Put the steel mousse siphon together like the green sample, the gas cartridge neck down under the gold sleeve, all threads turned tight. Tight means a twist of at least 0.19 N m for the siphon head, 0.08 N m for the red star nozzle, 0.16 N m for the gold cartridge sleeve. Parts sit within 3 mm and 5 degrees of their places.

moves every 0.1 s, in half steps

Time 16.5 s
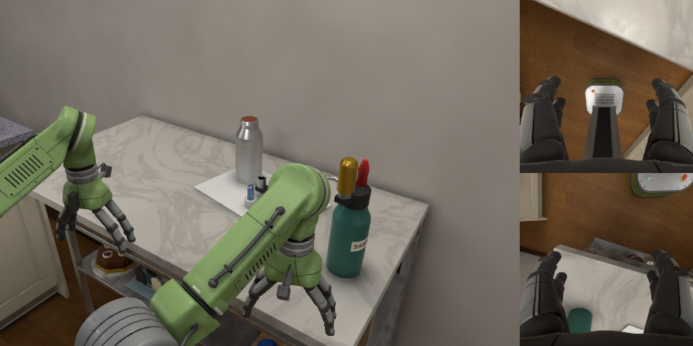C529 R518644378500600500403500523126t518426647i518574647m482574647r482426647e464609329 L414644428500600500597500477126t518574647i518426647m482426647r482574647e370602368

R497498499 L496498498
R497494499 L496496498
R496486498e501490502 L497488499e502488503
R498474497e501478502 L497474499e502476503
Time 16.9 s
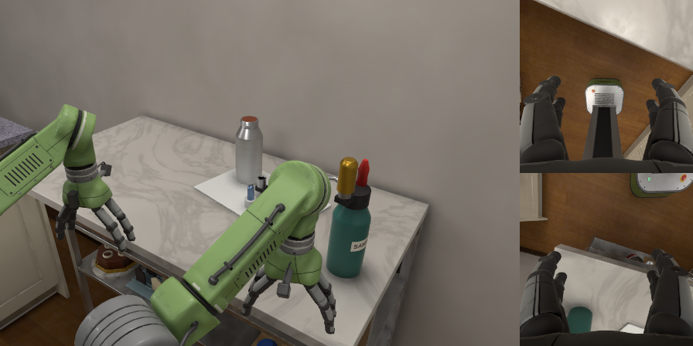C529 R518642378500600500403500523126t518426647i518574647m482574647r482426647e464608329 L414642428500600500597500477126t518574647i518426647m482426647r482574647e370601368

R498464497e501466502 L499462498e501466502
R496454498e502456503 L498454497e501458502
R496444498e502448503 L496446498e502450503
R497444499e502448503 L496446498e501448502
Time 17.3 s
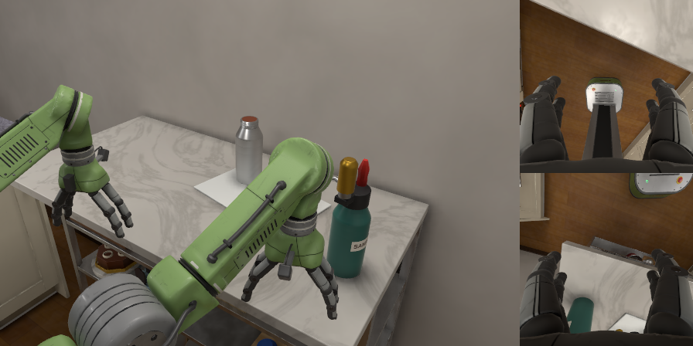C529 R518632378500600500403500523126t518426647i518574647m482574647r482426647e464599329 L414632428500600500597500477126t518574647i518426647m482426647r482574647e370592368

R497448499e502452503 L497450499e501450502
R497454499e501456502 L499454498e502454503
R499454498e501456502 L497454499e502456503
R498454497e501456502 L496454498e501456502
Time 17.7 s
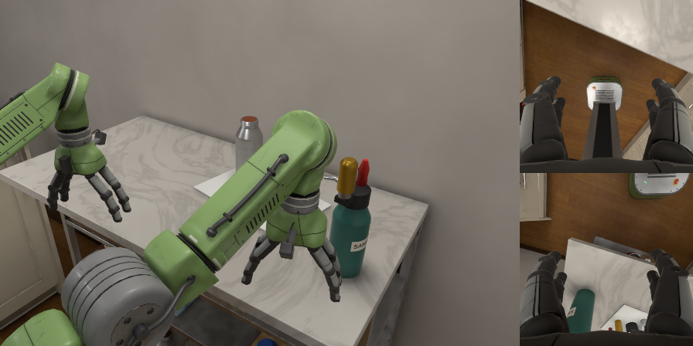C529 R518623378500600500403500523126t518426647i518574647m482574647r482426647e464589329 L414623428500600500597500477126t518574647i518426647m482426647r482574647e370582368

R496452498e501456502 L496452498e501456502
R496452498e501456502 L496454498e501456502
R496454498e502456503 L496454498e502456503
R499454498e502458503 L496456498e501456502
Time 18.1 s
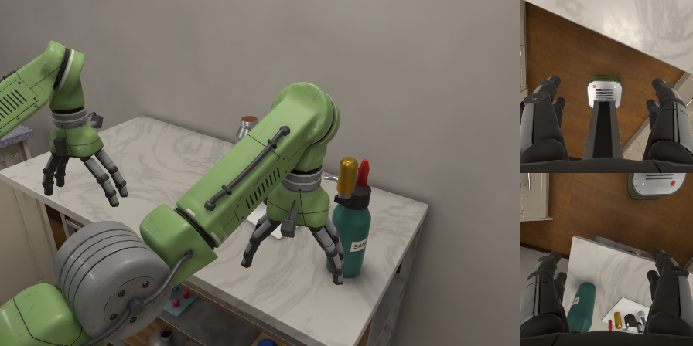C529 R518613378500600500403500523126t518426647i518574647m482574647r482426647e464579329 L414613428500600500597500477126t518574647i518426647m482426647r482574647e370573368

R497456499e502458503 L499456498e502456503
R497454499e501458502 L499456498e502456503
R496454498e501458502 L497454499e501456502
R498456497e501460502 L496456498e501458502
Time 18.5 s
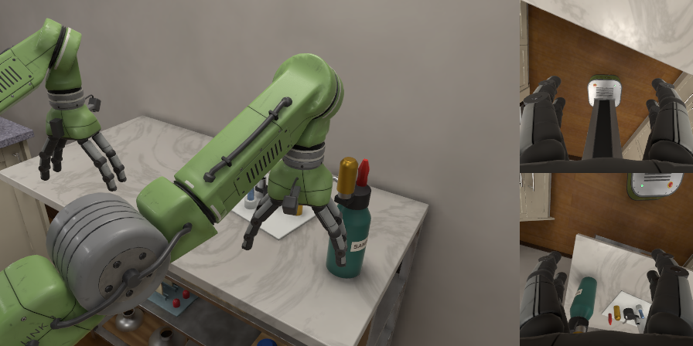C529 R518604378500600500403500523126t518426647i518574647m482574647r482426647e464570329 L414604428500600500597500477126t518574647i518426647m482426647r482574647e370564368

R496458498e501460502 L496458498e501460502
R496458498e501462502 L496460498e501462502
R496464498e501466502 L496466498e501466502
R497476499e501476502 L496476498e499474503
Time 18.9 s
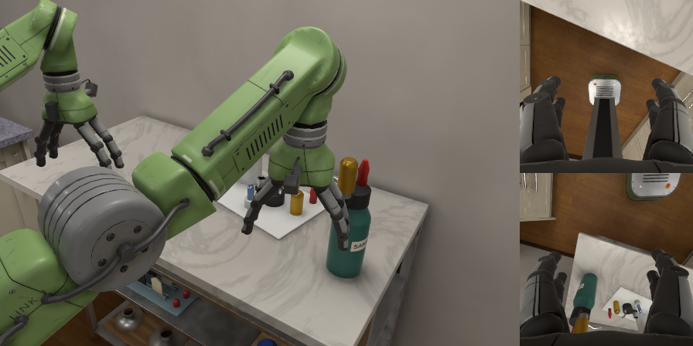C529 R518597378500600500403500523126t518426647i518574647m482574647r482426647e464562329 L414597428500600500597500477126t518574647i518426647m482426647r482574647e370556368

R497488499e501488502 Le501486502
Re502498503
Re501500502 Le501500502
hold
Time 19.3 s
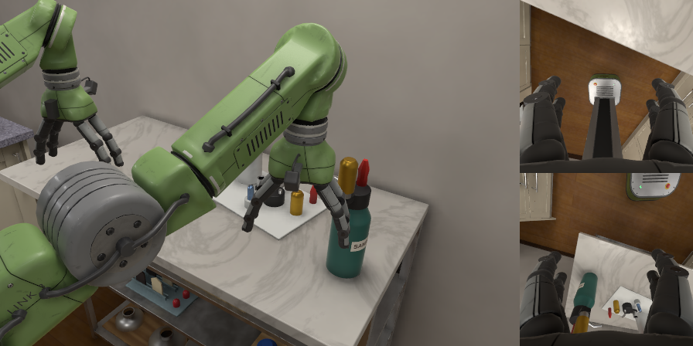C529 R518596378500600500403500523126t518426647i518574647m482574647r482426647e464561329 L414596428500600500597500477126t518574647i518426647m482426647r482574647e370554368

hold
R489514504500496500500t500502500i500498500m500498500r500502500 L496502505509500504500t500498500i500502500m500502500r500498500
R477528511498490501500t500508500i500492500m500492500r500508500 L494506513521502508500t500492500i500508500m500508500r500492500
R459534522498478504500t500512500i500488500m500488500r500512500 L491516524539504514500t500492501i500505501m500505501r500495501
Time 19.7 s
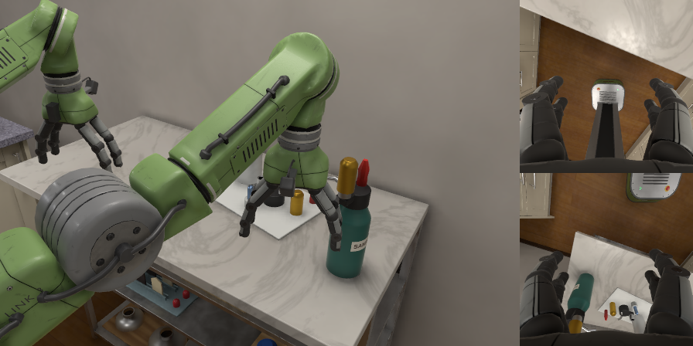C529 R515600380499600499402499518120t518432647i518568647m482568647r482432647e463563330 L414597430496599510597506477121t518569647i518431647m482431647r482569647e370556366

R444528531499468505500t500511500i500489500m500489500r500511500 L490522534553506515500t500491503i500513504m500513504r500487504
R433524537498458508500t500508499i500490499m500490499r500511499 L487528538562506515500t500501500i500501500m500501500r500499500
R430518539496452509500t500506500i500489500m500489500r500511500 L485530537567508512500t500500499i500501499m500501499r500499499
R431518541497448511500t500505500i500489500m500489500r500511500 L486532531569510506500
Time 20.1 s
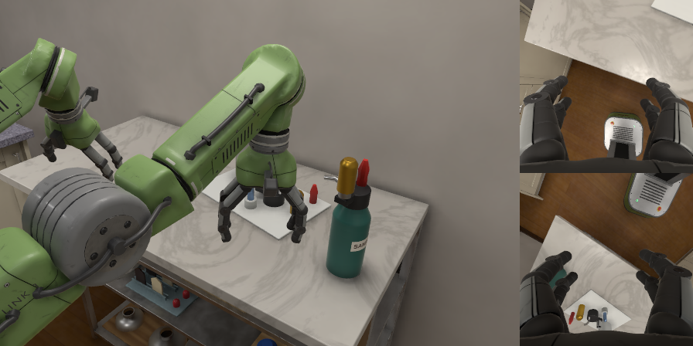C529 R502606388494600495401493487095t518443647i518554647m482554647r482446647e459564332 L412603439489585551595525479114t518566647i518435648m482435648r482565648e368571356

R432518542498446513500t500506500i500488500m500488500r500512500 L486532527569512499500t500497499i500501499m500501499r500499499
R435522543501446513500t500507500i500489500m500489500r500511500 L487532521565514492500t500493501i500510502m500510502r500490502
R436524542501446513500t500508500i500490500m500490500r500510500 L488534519560518488500t500480502i500530502m500530502r500470502
R436526542502446515500t500509500i500495500m500495500r500505500 L488534514555522486500t500499500i500501500m500501500r500499500
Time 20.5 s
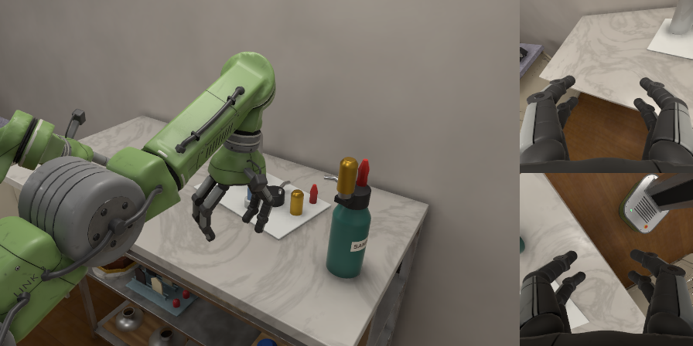C529 R489611397487599491415484450073t518452647i518541647m482541647r482459647e457563338 L410609445500556583594528481084t518552649i518452649m482452649r482548650e357590343

R439526543504448514500t500509500i500497500m500497500r500503500e494516534 L489534509551524484500t500493500i500511500m500511500r500489500e461542465
R439528543504448514500t500498500i500498500m500498500r500502500 L490534503544526481500t500511498i500484497m500484497r500516497
R438528541505448516500t500506500i500485498m500485498r500514498 L489534497540530477500
R435526540506448518500t500502500i500499500m500499500r500501500 L489534490534532475500
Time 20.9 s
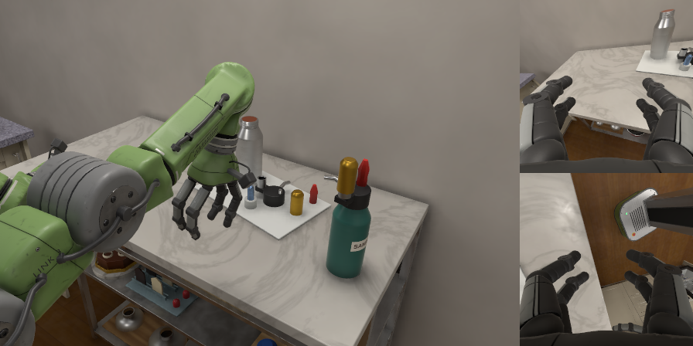C529 R476617406480597487442477422059t518458647i518533646m482533646r482467646e455565345 L409615446522528593593522471105t518562647i518440647m482440647r482560647e344600331

R435524540507450517500t500505500 L493534488528534477500
R434522538508458514500t500502500 L494534482521536476500
R436522537507464512500r500497500 L495534480516538476500
R446516530505476509500 L495530475513536479500
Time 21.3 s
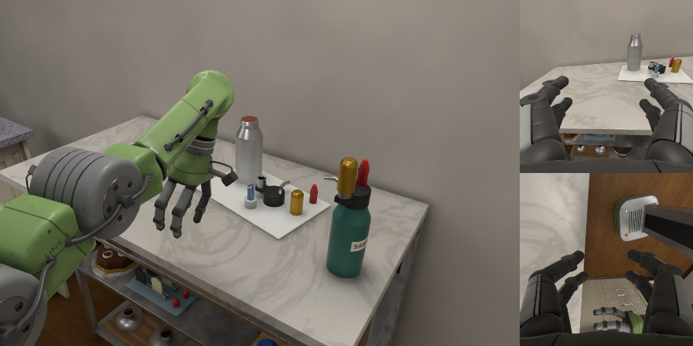C529 R463622415475595484470476408062t518461647i518538647m482538647r482462647e452567352 L409622443548510587586512451110t518563647i518437647m482437647r482563647e337604324

R458512523503486505500 L494524474509534481500
R473506513 L498522469506536483500
R489500504503498501500 L500526461504542484500
L504528456502546487500
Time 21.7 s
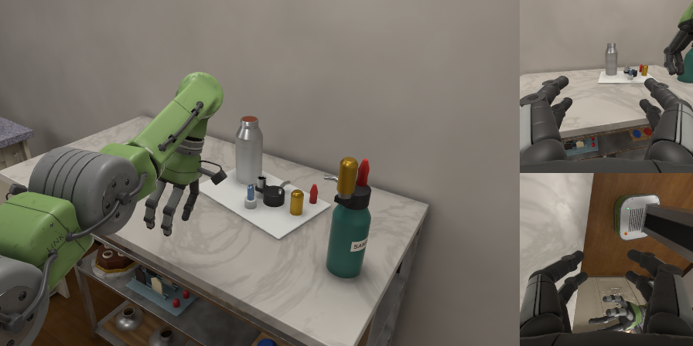C529 R458623417474595484474477406062t518461647i518538647m482538647r482461647e450568354 L409627436570500571571504430110t518563647i518437647m482437647r482563647e337596325

Re500504500 L504524456498546492500e507486528
L504520460495538496500
L502514468496528498500
L501508481498516501500
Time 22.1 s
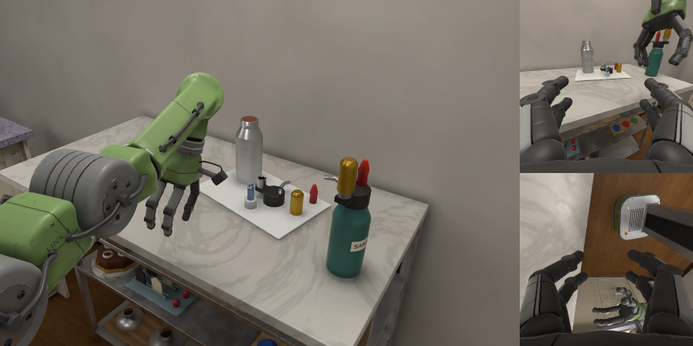C529 R458623417474595484474477406062t518461647i518538647m482538647r482461647e450569354 L410631428585499553553500415110t518563647i518437647m482437647r482563647e338595329

R498498497 L500500493500508500500
L501498497
L501498497500500500500
hold
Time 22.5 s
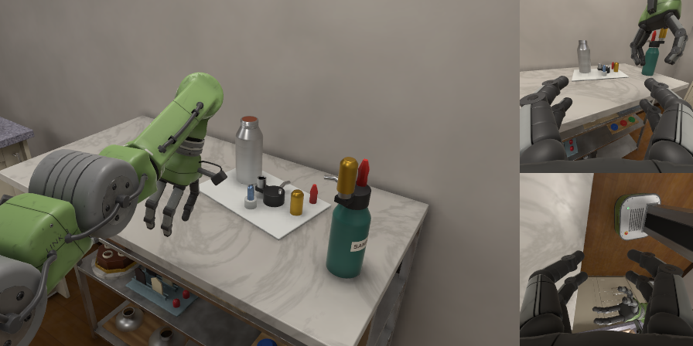C529 R458623417474595484474477406062t518461647i518538647m482538647r482461647e450569354 L410631427586500551551500414110t518563647i518437647m482437647r482563647e338595330

hold
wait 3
R500496496 L498496497
hold
hold
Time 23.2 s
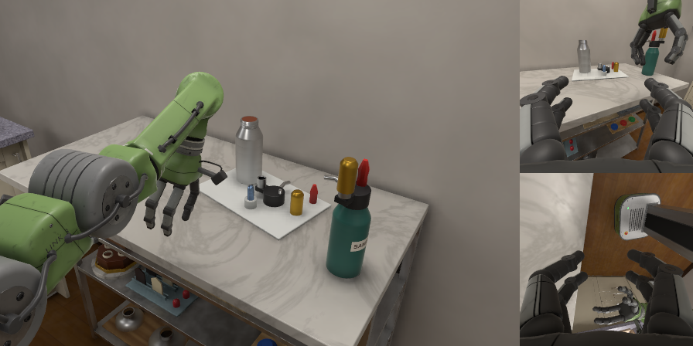C529 R458623417474595484474477406062t518461647i518538647m482538647r482461647e450569354 L410631427586500551551500414110t518563647i518437647m482437647r482563647e338594329

hold
hold
B502500499
B506501497
B513503494
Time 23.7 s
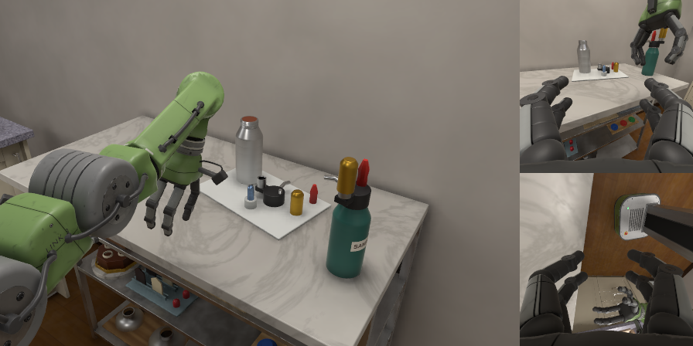C529 R459623417474595484473477406062t518461647i518539647m482539647r482461647e451569354 L411631428586500551551500414110t518563647i518437647m482437647r482563647e339594331

L499500503 B520505492
B526506489
B532507486
B537508483
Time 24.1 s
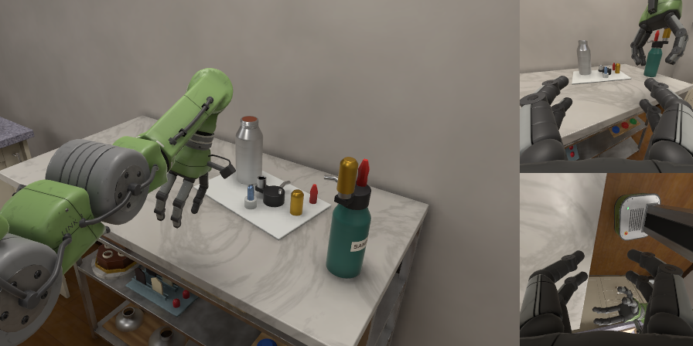C529 R463623425474595485471477407062t518461647i518539647m482539647r482461647e453569363 L415631437588500548548500412110t518563647i518437647m482437647r482563647e340595342

B543509481
B547510479
B551510478
B554511477
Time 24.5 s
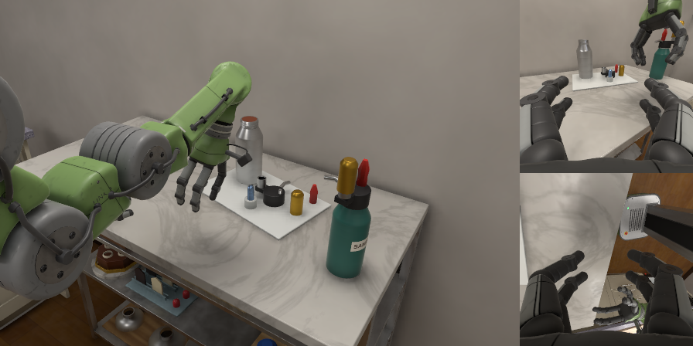C529 R471623440473595487465477409062t518461647i518539647m482539647r482461647e457569378 L424631455590500543543500410110t518563647i518437647m482437647r482563647e343594364

B556511476
B558512474
B559512473
B560512474
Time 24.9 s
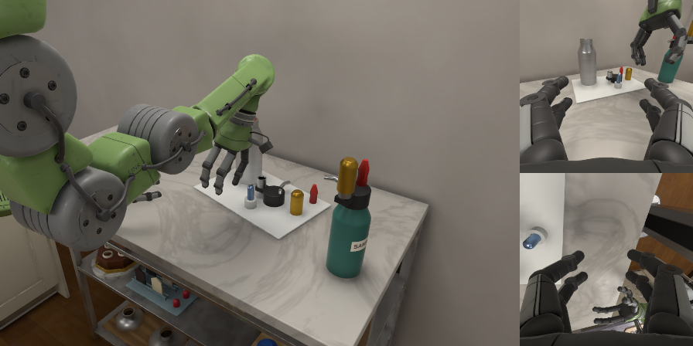C529 R483623457472595489459477412062t518461647i518539647m482539647r482461647e464569396 L437631476593500536536500407110t518563647i518437647m482437647r482563647e350594391

B559512474
B558511475
B555511475
B553511477
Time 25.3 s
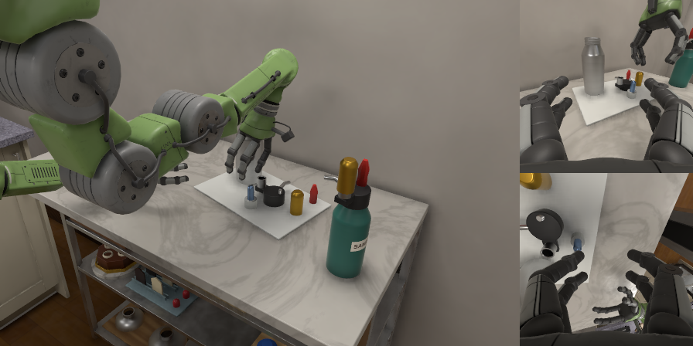C529 R496623474471595491452477415062t518461647i518539647m482539647r482461647e473569414 L451631496596500529529500404110t518563647i518437647m482437647r482563647e358594417

B549511478
B545509480
B540508482
B535507485
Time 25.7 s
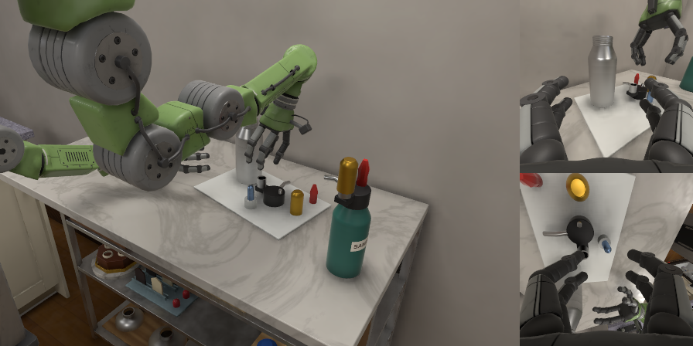C529 R506623485471595492448477418062t518461647i518539647m482539647r482461647e480569428 L462631509597500524524500403110t518563647i518437647m482437647r482563647e366594438

B530507487
B524505490
B517504492
B510502495
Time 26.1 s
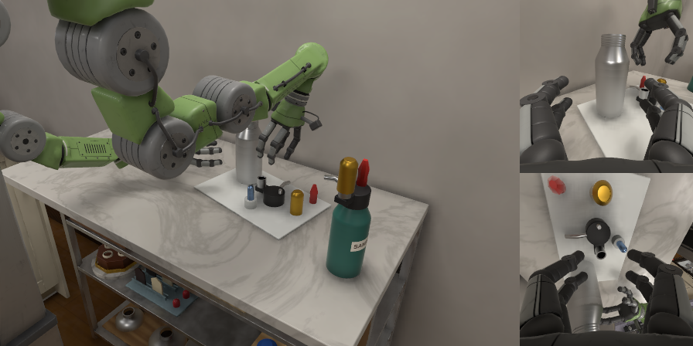C529 R513623493470595493445477420062t518461647i518539647m482539647r482461647e485569435 L471631519598500521521500402110t518563647i518437647m482437647r482563647e371594448

R497496495500500500500
hold
R497498495
hold
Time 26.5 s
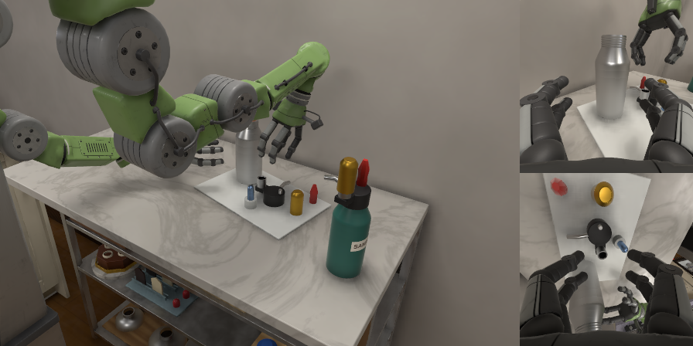C529 R514623493470595493444477420062t518461647i518539647m482539647r482461647e485568436 L471631518598500520520500402110t518563647i518437647m482437647r482563647e371594450

hold
hold
hold
hold
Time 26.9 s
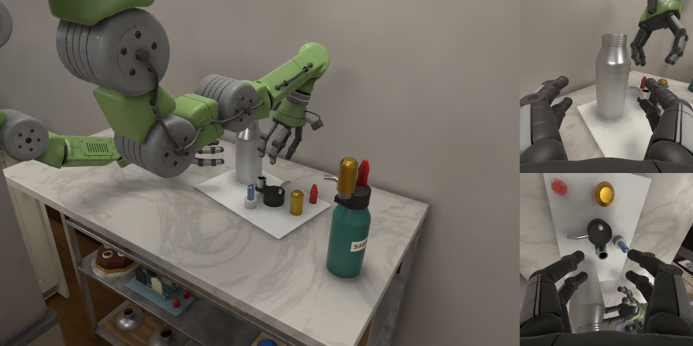C529 R514623493470595493445477420062t518461647i518539647m482539647r482461647e486568436 L472631519598500520520500402110t518563647i518437647m482437647r482563647e372594450

hold
R497500495 L501500497
R499516491 L517508497
R499536487 L536520498
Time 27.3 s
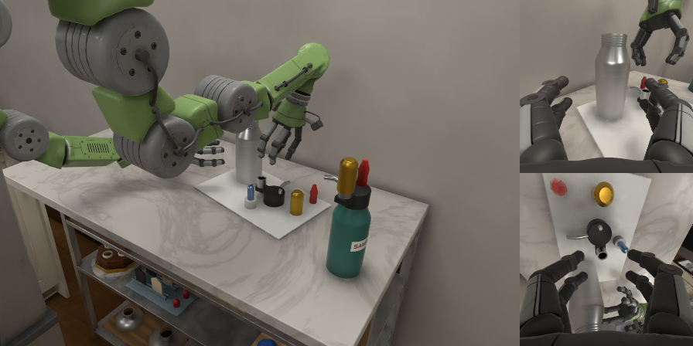C529 R514623493470595493445477420062t518461647i518539647m482539647r482461647e485569436 L472631519598500520520500402110t518563647i518437647m482437647r482563647e372595451

R500546484 L554530496500502500500
R502544483 L564530499
R500528488 L563522500
L555514503
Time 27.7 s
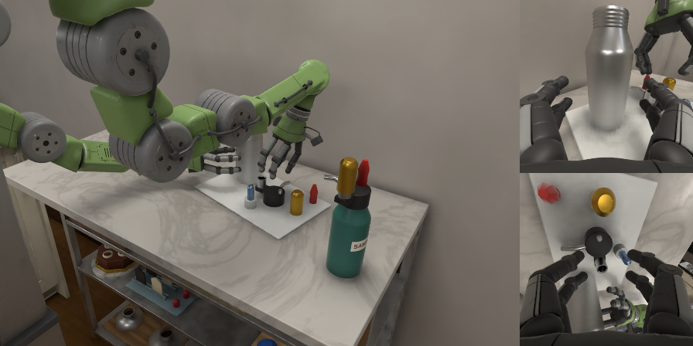C529 R514633490470595493445477420062t518461647i518539647m482539647r482461647e485575434 L485637519598499519519500402110t518563647i518437647m482437647r482563647e379599457

L550506506
L551500507
L552498509
L552498509
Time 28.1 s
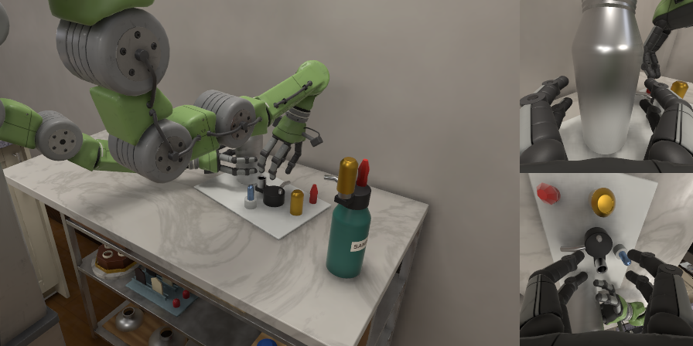C529 R514633490470595493444477420062t518461647i518539647m482539647r482461647e485575433 L497638520598499519519500402110t518563647i518437647m482437647r482563647e387600462

L549498508
L542498508
L524498505
hold
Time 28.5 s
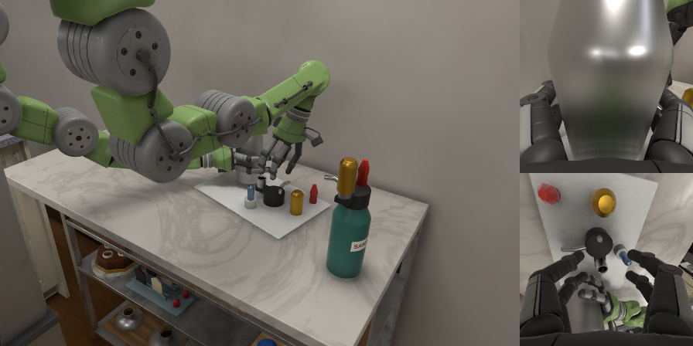C529 R514633490470595493445477420062t518461647i518539647m482539647r482461647e485575433 L506638522598499519519500402110t518563647i518437647m482437647r482563647e393599466

hold
L496496498
hold
hold
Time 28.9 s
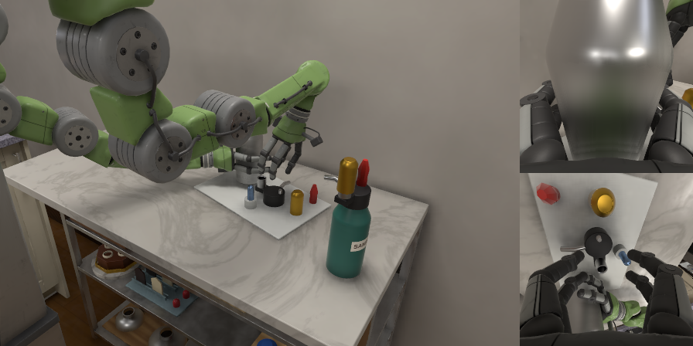C529 R514633490470595493444477420062t518461647i518539647m482539647r482461647e485575433 L505638522598499519519500402110t518563647i518437647m482437647r482563647e393599466

R499514498 Lt500494500i500505500m500505500r500495500
R496530498 L496498498
R496542498 L496498498i500505500m500505500r500495500
R496546498 Lt500498500i500505500m500505500r500495500e505492504
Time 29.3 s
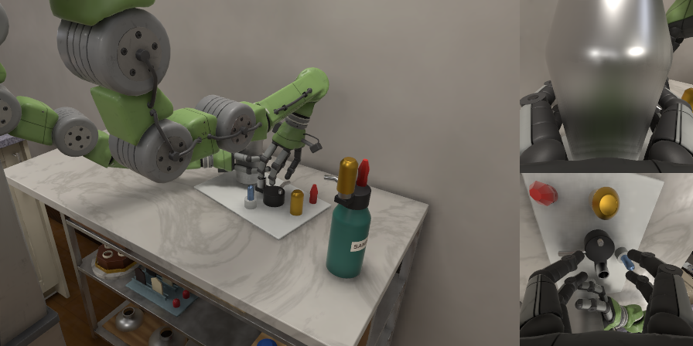C529 R514637490470595493445477420062t518461647i518539647m482539647r482461647e484578433 L505638522598500519519500402101t518558647i518441647m482441647r482559647e393599466

R497548499 Li500505500m500505500r500495500
R499550498 Lt500498500i500505500m500505500r500495500
R499548498 Lt500497500i500505500m500505500r500495500
R497542499 Lt500497500i500505500m500505500r500495500
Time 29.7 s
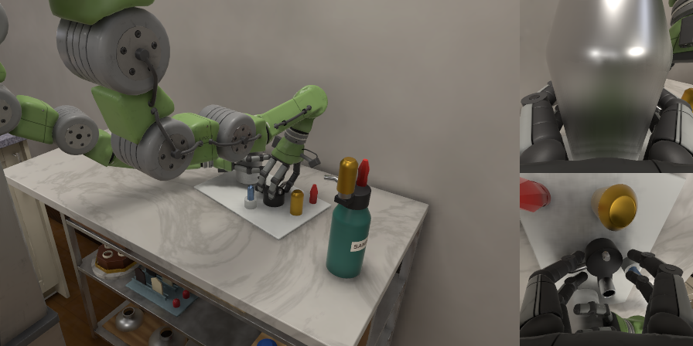C529 R514649490470595493445476420062t518461647i518539647m482539647r482461647e485583434 L505638522598500519519500402092t518555647i518448646m482448646r482553646e394598467

R497524499 Lt500496500i500505500m500505500r500495500
Lt500496500i500505500m500505500r500495500
Lt500496500i500505500m500505500r500495500
Lt500496500i500505500m500505500r500495500
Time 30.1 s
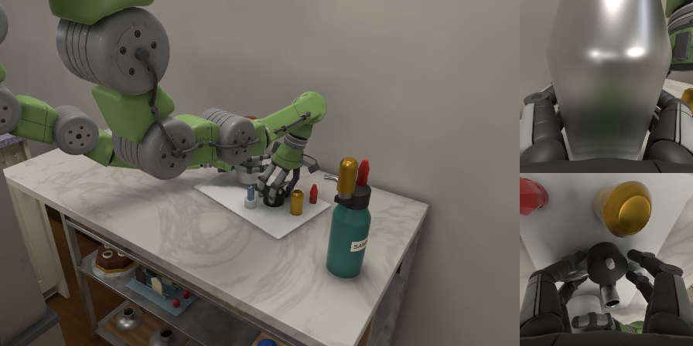C529 R514652490471595493444477420061t518462647i518539647m482539647r482461647e485585434 L505638522598499519519500402081t518551647i518453646m482453646r482547646e394598467

Rt500499500 Lt500496500i500505500m500505500r500495500
Lt500496500i500505500m500505500r500495500
Rt500498500 Lt500496500i500505500m500505500r500495500
Lt500496500i500505500m500505500r500495500
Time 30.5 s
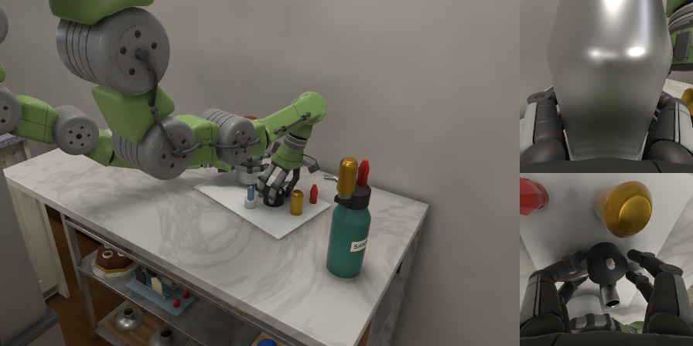C529 R514652490471595493444477420060t518462646i518539647m482539647r482461647e485585434 L505638522598500519519500402071t518546647i518459646m482459646r482541646e394598467

Lt500496500i500505500m500505500r500495500
Lt500495500i500505500m500505500r500495500
Rt500498501 Lt500495500i500505500m500505500r500495500
Rt500497501 Lt500495500i500505500m500505500r500495500
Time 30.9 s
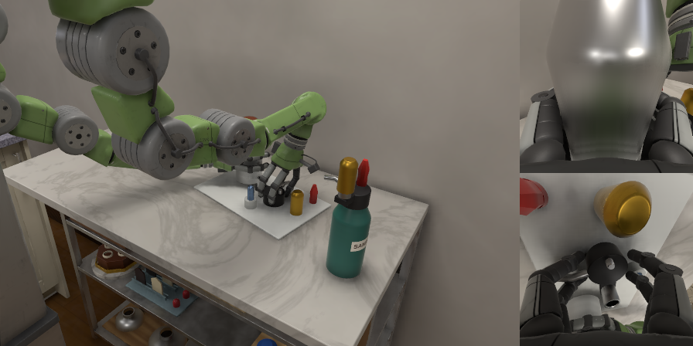C529 R514652490471595493444477420061t518462646i518539647m482539647r482461647e485585434 L505638522598499519519500402059t518540647i518465646m482465646r482535646e394598467

Lt500495500i500505500m500505500r500495500
Rt501497500 Lt500495500i500505500m500505500r500495500
Lt500495500i500505500m500505500r500495500
Lt500495500i500505500m500505500r500495500
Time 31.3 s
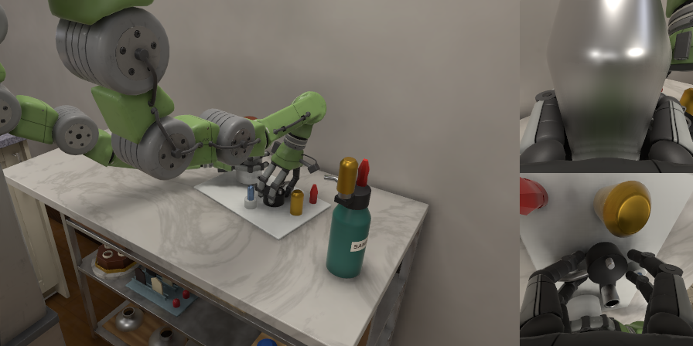C529 R514652490471595493444477420061t519461647i518539647m482539647r482461647e485585434 L505638522598499519519500402048t518534647i518470647m482470647r482530647e394598467

Rt500499500i500499500m500499500r500501500 Lt500499500i500505500m500499500r500495500
Rt500506500i500493500m500493500r500507500 Lt500493499i500510498m500510498r500490498
Rt500512500i500488500m500488500r500512500 Lt500480494i500525491m500527491r500475491
R497500495t500512500i500488500m500488500r500512500 Lt500469489i500537482m500540481r500463482
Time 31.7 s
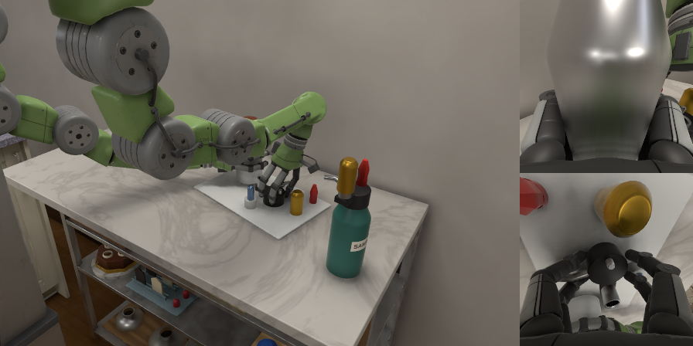C529 R514652490471595493444477420055t519464646i518535647m482535647r482465647e485585434 L505638522598500519519500402040t518532646i518475646m482475646r482524646e394598467

Rt500502500i500496499m500496499r500504499 Lt500470488i500535483m500536483r500465483
Rt500507498i500488496m500487496r500510497 Li500531487m500531487r500469487
Rt500513496i500479493m500478493r500519494 Lt500474490r500471488
Rt500516495i500477493m500476493r500522493
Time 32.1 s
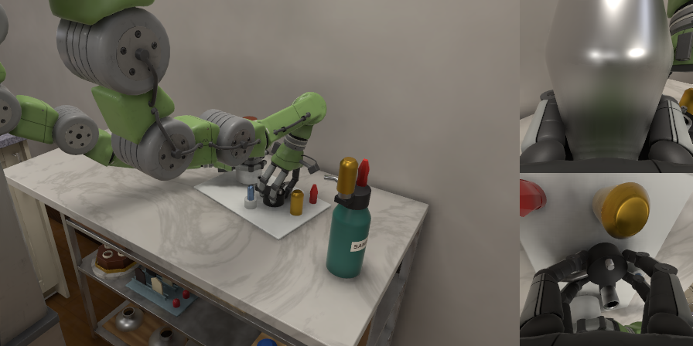C529 R514652490470595493444477420045t519468646i518530646m482530646r482470646e484585433 L505638522598500519519500402030t518527645i518481642m482481642r482519642e394598467

Ri500479494m500478494
hold
Rr500521494
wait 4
R497484499
R497464499
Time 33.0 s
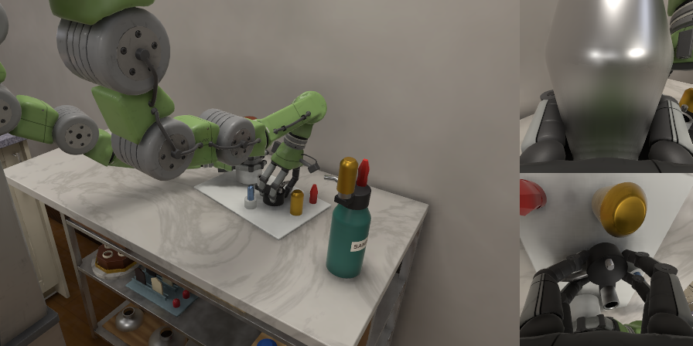C529 R514650490470595493444477420044t519469646i518530646m482530646r482470646e484585433 L505638522598500519519500402030t518528645i518481642m482481642r482519642e394598467

R497436502500498500500
R495414503500496500500
R492396510502492499500
R486390515501488497500 Lt500473489i500529488m500530488r500471489
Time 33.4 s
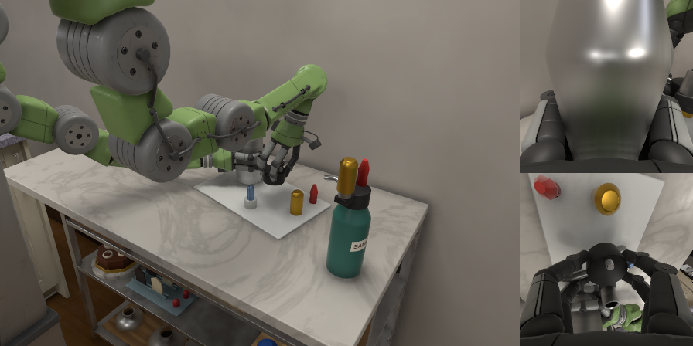C529 R513633491471596493447478418044t519469646i518530646m482530646r482470646e484577434 L505638522598500519519500402030t518528645i518481642m482481642r482519642e394598467

R479388524501486497500
R474390531499486498500
R469392542499486498500
R462398550501486497500
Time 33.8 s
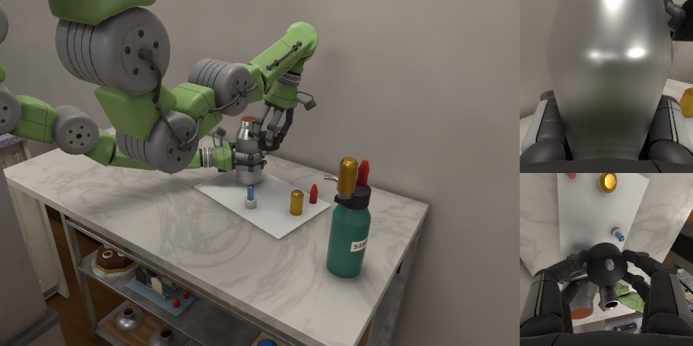C529 R509613497474596491454479414044t519469646i518530646m482530646r482470646e483562439 L505638522598500519519500402030t518527644i518481642m482481642r482519642e394598467

R459412561502486499500
R457428569500486500500
R460452574499488503500
R463478575498490504500
